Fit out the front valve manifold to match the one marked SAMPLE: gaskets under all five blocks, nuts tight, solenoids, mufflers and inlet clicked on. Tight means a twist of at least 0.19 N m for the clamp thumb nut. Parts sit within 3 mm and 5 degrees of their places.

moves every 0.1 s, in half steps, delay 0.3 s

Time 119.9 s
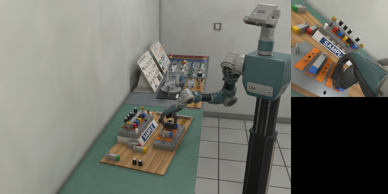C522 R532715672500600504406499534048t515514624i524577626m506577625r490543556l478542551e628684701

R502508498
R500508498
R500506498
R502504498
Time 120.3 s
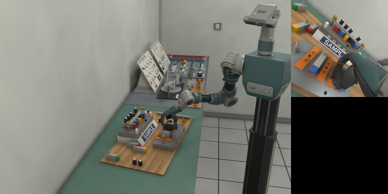C522 R532717672500600504406499534048t515514624i524577626m506577625r490543556l478542551e629684700

Rt500522496i499491498m500488496
hold
hold
Rt500511499i500495500m500494499
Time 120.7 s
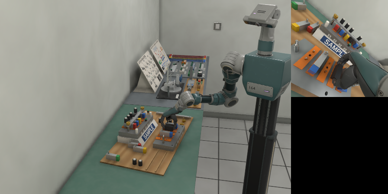C522 R532718672500600504406499534048t515514624i524577626m506577625r490543556l478542551e629684700

Rt501500500i500500501m500500501
Rt501499500i500501500m500501500
Rt500499500i500501500m500501500
Rt500498500i500502500m500502500
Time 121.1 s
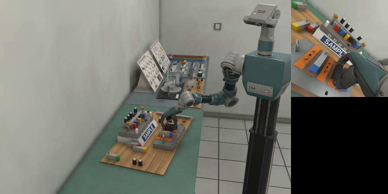C522 R532719672500600504406499534048t515514624i524577625m507577625r490543556l478542551e629684700

Rt500498500i500503500m500502500
Rt500496500i500504500m500505500r500500503l500499503
Rt500498500r500499504
Rr500497504l501498506
Rt500501500r500498505l500499503
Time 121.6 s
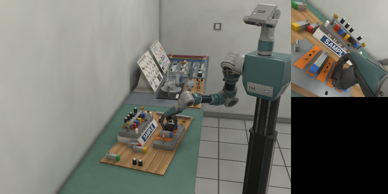C522 R532719672500600504406499534055t515511625i524581626m507580626r490543556l478542551e629684700

R500486498r500500504l500500503
R500464498r500500504l500500502
R493448493502500500500r500500502
R483448486504500498500r500500502e447502506
